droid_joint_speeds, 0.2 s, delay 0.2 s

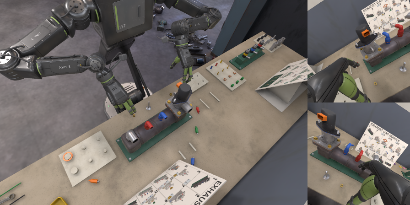R joints 61 73 -71 139 48 -67 73, 390 -214 163, -1 18 -98, 100 0 -1, 96, tips 15 -12 123, 24 106 124, 6 106 125, -10 40 66, -21 39 59. L joints 60 47 -70 138 38 -90 85, 392 104 164, 0 -18 -98, -100 -1 0, 96, tips 15 12 123, 23 -102 126, 6 -106 126, -10 -40 66, -21 -39 59. Torso joints 444. Base. Camera 769 -378 821, -40 35 -85, 58 81 6

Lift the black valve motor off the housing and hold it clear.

[0.00, 0.00, 0.00, 0.00, 0.01, 0.00, 0.00, 0.00, 0.000, 0.000, 0.000, 0.000, 0.000, 0.000, 0.000, 0.000, 0.000, 0.000, 0.000, 0.000, 0.000, 0.000, 0.000, 0.30, -0.11, 0.15, 0.01, 0.38, -0.23, 0.02, 0.09, 0.000, -0.028, 0.006, -0.001, 0.015, 0.005, 0.000, 0.013, 0.000, 0.000, 0.000, 0.000, 0.000, 0.000, 0.000, -0.002, 0.000, 0.000, 0.00]
